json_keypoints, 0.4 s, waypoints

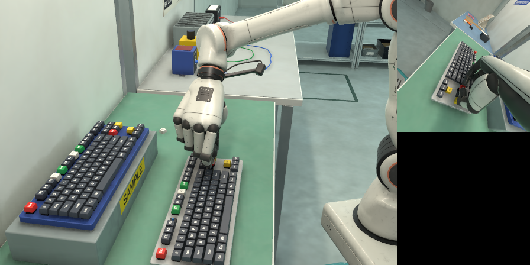R 493 -119 38, 2 5 -100, 45 89 5, 2, tips 25 50 155, 26 81 157, 9 64 89, -15 61 79, -31 60 72. Camera 680 687 564, -17 -86 -47, -98 20 0
{"arm": {"points": [490.1, -124.6, 157.7, 488.1, -128.6, 37.3, 497.8, -109.3, 38.4], "thumb": [24.7, 49.6, 154.6], "index": [26.3, 80.8, 156.9], "middle": [9.3, 64.1, 89.4], "ring": [-14.6, 60.7, 79.1], "little": [-31.2, 59.6, 72.0]}}

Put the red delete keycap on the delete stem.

{"arm": {"points": [490.5, -124.5, 149.5, 488.9, -127.9, 29.2, 497.9, -110.1, 30.2], "thumb": [25.2, 55.3, 151.9], "index": [27.0, 75.1, 153.9], "middle": [9.3, 64.2, 89.4], "ring": [-14.9, 61.2, 78.8], "little": [-30.2, 58.9, 72.9]}}
